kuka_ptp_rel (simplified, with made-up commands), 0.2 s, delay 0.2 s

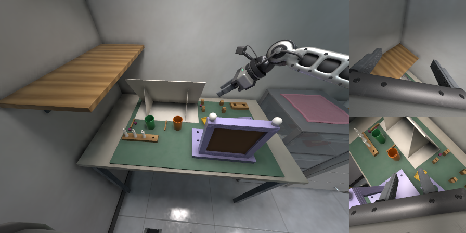R joints 90 47 -90 83 -71 58 -33, 566 -163 291, 27 54 -80, 90 -44 0, 45. L joints 151 5 -112 38 -97 94 -131, 532 209 806, 73 50 -45, 57 -82 0, 110. Torso joints 482. Base. Head 5 46. Camera 120 6 576, 69 6 -72, 8 -100 0

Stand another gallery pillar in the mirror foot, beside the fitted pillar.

R: PTP_REL {A1 1.00, A2 -6.57, A3 -2.98, A4 0.05, A5 -5.19, A6 -2.84, A7 10.90}
L: PTP_REL {A1 -0.01, A2 0.03, A3 0.00, A4 0.07, A5 0.00, A6 -0.01, A7 0.04}
